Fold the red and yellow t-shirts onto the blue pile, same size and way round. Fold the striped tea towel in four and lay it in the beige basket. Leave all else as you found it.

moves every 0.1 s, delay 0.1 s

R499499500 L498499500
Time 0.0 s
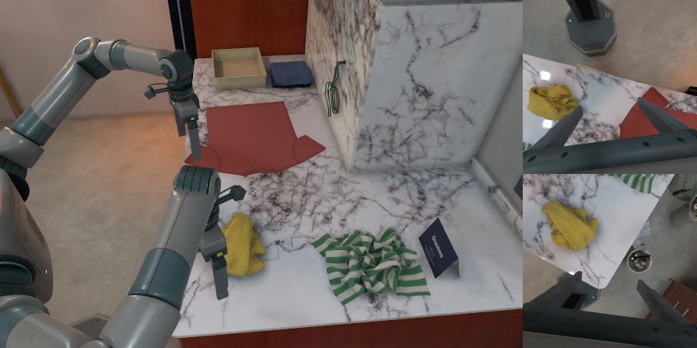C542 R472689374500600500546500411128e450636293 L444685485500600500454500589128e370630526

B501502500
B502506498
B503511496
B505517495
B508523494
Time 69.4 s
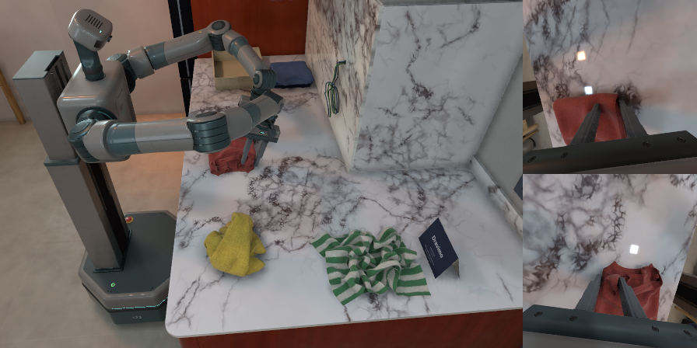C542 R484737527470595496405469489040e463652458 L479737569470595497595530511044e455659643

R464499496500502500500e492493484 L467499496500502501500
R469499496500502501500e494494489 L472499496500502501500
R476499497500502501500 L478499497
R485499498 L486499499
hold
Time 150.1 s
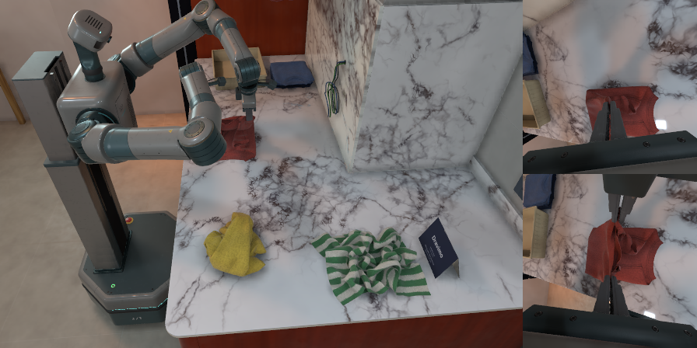C542 R451711556509589545507544411003e460657443 L487711559499591541507541409004e451631606

R502538471514499503500 L501538471513500499500e509533439
R501540474513499503500 L501540474512500499500e507535443
R500540477513500502500 L501540478511501500500e504536449
R500535484511500501500 L500535484509501500500
R500528489508500500500 L499528490506501500500
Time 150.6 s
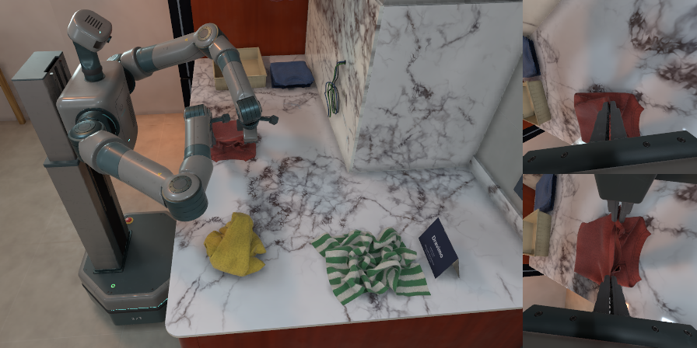C542 R452729545505579561506561421003e448680419 L488729548498582557507556418004e453645583

R499517495 L499516495
L499507499501500499500
hold
hold
R499499500
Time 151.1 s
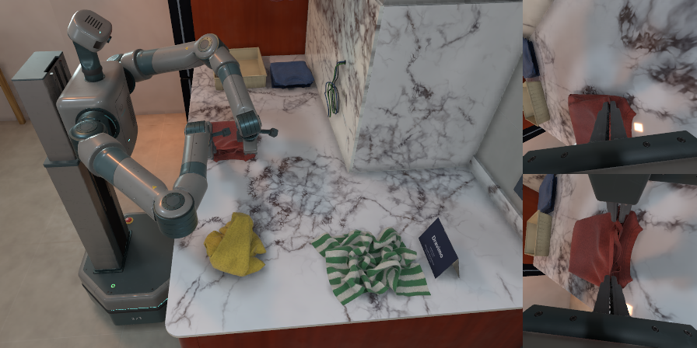C542 R452733543505577564506564423003e444685416 L488733547499581559507559419004e454648579

hold
R499499500498500500517 L499499500498500500516
R499499500495500500500 L499499499495500500500
R499499498489499500500 L500500498489500499500
R500500495483499500500 L500500496484500499500
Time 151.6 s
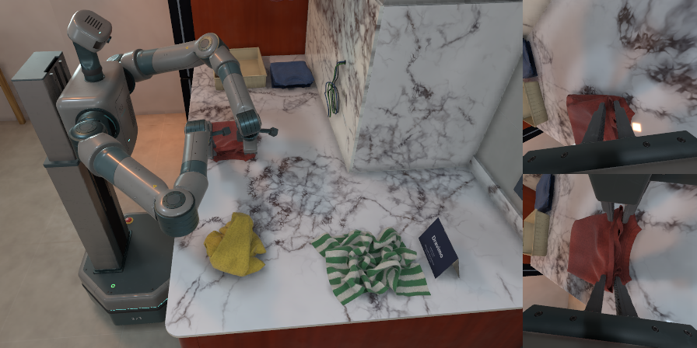C542 R452733542505580560506560420020e446682418 L488733546499584555507555416020e454648582

R500500492479499500500 L500500492480500499500e505491536
R500501489477500499500 L500501489479500499500
R500502486476500498500e523467536 L499501486478500499500
R500502483476500498500e520467536 L500502483478500498500
R501501481477500498500 L500501480479500498500
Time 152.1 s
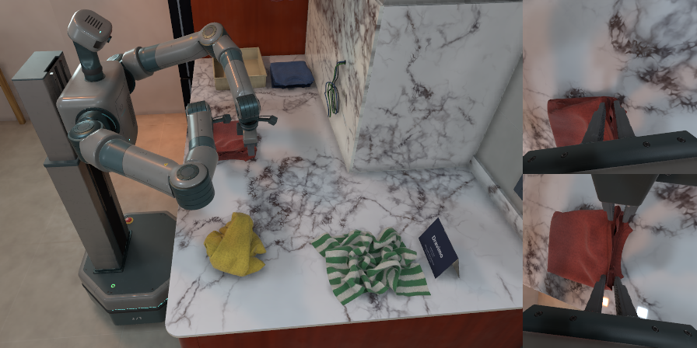C542 R453734537506595532508531405020e456669432 L489734541502596527508527404020e456644598

R501500478480500499500 L500500477482500499500
R500499478482500499500 L500499478485500499500
R500499480484500499500 L500499481488500500500
R499494487487500499500 L501493489490500500500
R497485495492500500500 L502484497493500501500
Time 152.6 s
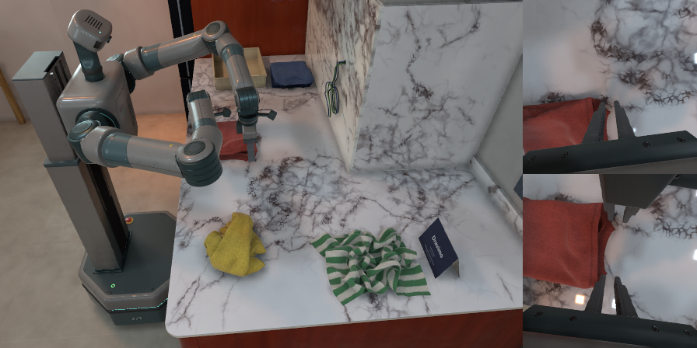C542 R454734529508599506508506400020e460661441 L490734532503600506508506400020e457647606

R494471502495500500500 L503472504495500501500e497490511
R492458505497500500500 L504458509497500502500e494484512
R491453508498500501500 L504453513498499502500e493482513
R491456509498500501500 L503455515e493484513
R493467509 L503467513499500501500e495489510
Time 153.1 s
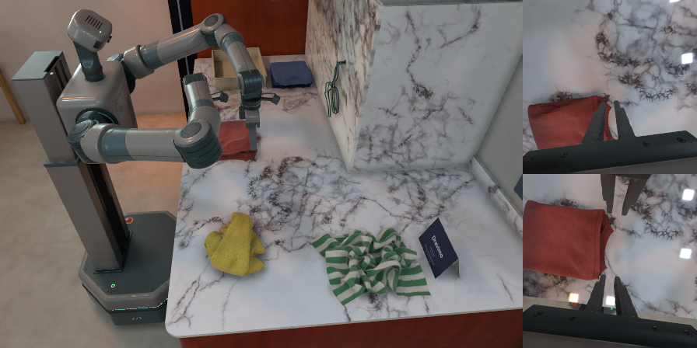C542 R451718530507600501508501400020e458648446 L492718535501600501508501400020e455640612

R496481506 L502481508e497494505
hold
hold
hold
hold
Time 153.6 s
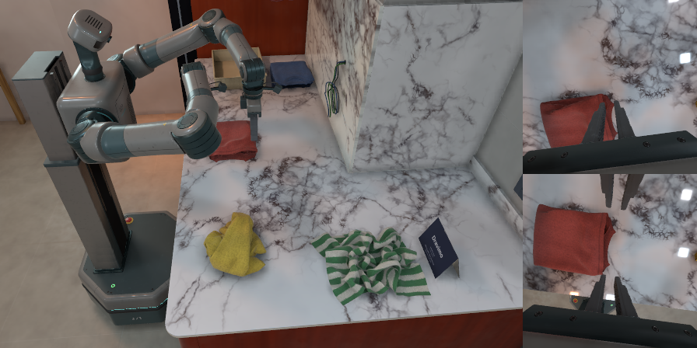C542 R450714531507600501508500400020e458645448 L492714537500600500508500400020e454638613

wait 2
R499500502
L499499502
hold
R499499502
L498499501
hold
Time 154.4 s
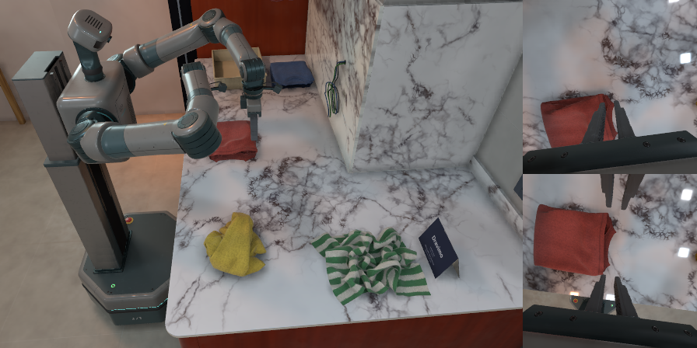C542 R450714532507600501508500400020e458645448 L492714538500600500508500400020e454638613

hold
R500499497500496501536 L498499511499496500536
R502499494500491501500 L497499523499491499500
R506499490500485502500 L495499539499485498500e493493537
R509499488499480503500 L492499550500480498500e489490546
R511499488499477504500 L489499555499477498500e486489550
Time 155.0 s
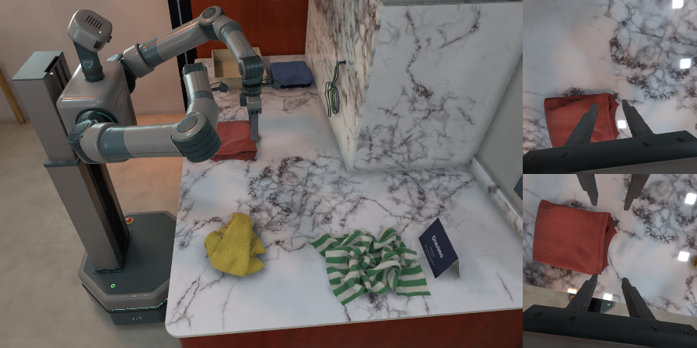C542 R452714529505600501520500402056e457648444 L491714546502600500520499402056e452636624

R512499490499476504500 L487499555499476499500e484490550
R513500493500476504500 L486499552499476499500e482491546
R514499495500476504500 L485499548500476499500e481491541
R515499497500476504500 L484499543500476498500e481491536
R516499499499476503500 L483499538500476498500e482491532
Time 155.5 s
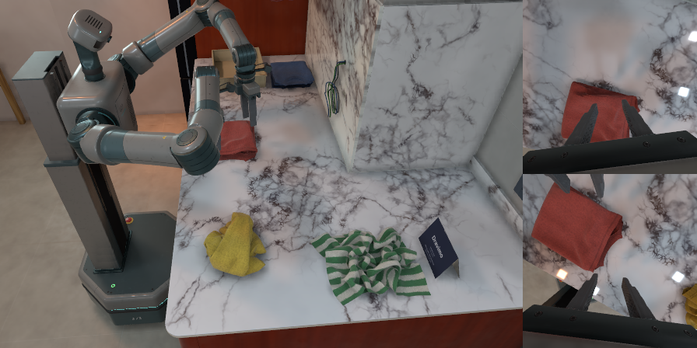C542 R458714526498600502553503415056e458655440 L486714568505600499553497415056e443631645

R517500500499476503500 L483499532500476498500e483491526
R518500502500476503500 L482499526499476498500e484491522
R521501505501476504500 L478501520498476498500e484491519
R524502511502477504500 L473502516498477497500e483490518
R527505518502477504500 L466505514498477497500e482489517
